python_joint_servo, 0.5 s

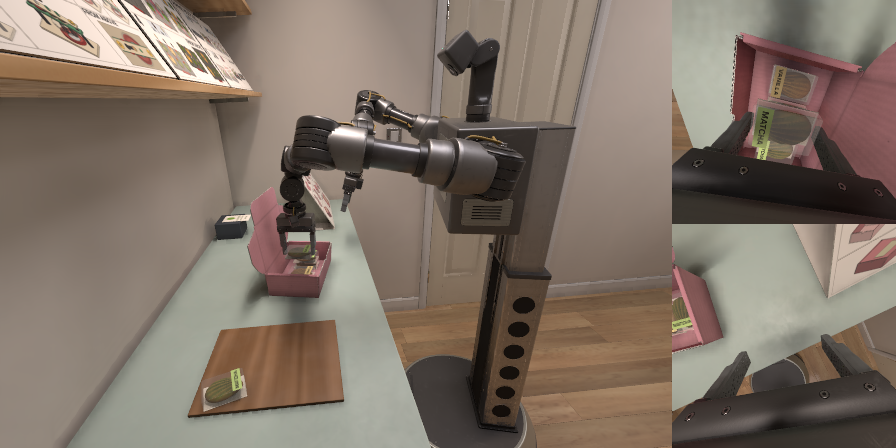R joints 114 29 -113 132 -70 -6 10, 462 -201 161, 26 0 -97, 0 -100 0, 99. L joints 103 11 -114 85 -69 15 76, 568 116 110, 0 0 -100, 100 4 0, 81. Torso joints 754. Base. Camera 278 968 552, 18 -91 -37, -98 -17 -5
right.servo_j([1.997, 0.507, -1.980, 2.296, -1.230, -0.104, 0.171])
right.gripper.move(0.099)
left.servo_j([1.805, 0.193, -1.996, 1.485, -1.211, 0.263, 1.332])
left.gripper.move(0.081)
torso.move(0.754)
base.move(0.000, 0.000, 0.000)

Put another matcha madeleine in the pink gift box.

right.servo_j([1.996, 0.513, -1.981, 2.295, -1.228, -0.105, 0.164])
left.servo_j([1.789, 0.124, -1.994, 1.403, -1.214, 0.282, 1.315])
left.gripper.move(0.075)
